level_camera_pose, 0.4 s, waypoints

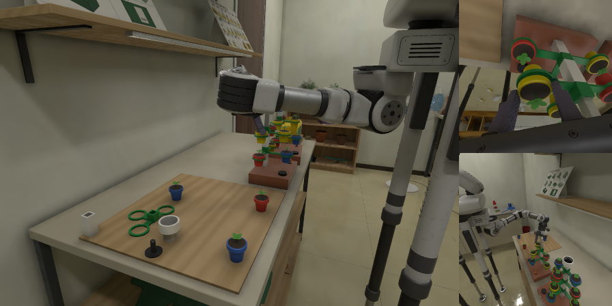R 126 215 986, 42 91 3, -8 0 100, 48. Base. Camera 434, 0 30 95, 100 -1 0
R532554496542591503492500600048 B500500500

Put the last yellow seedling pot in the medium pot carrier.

R532555496542591504492500600060 B501501500
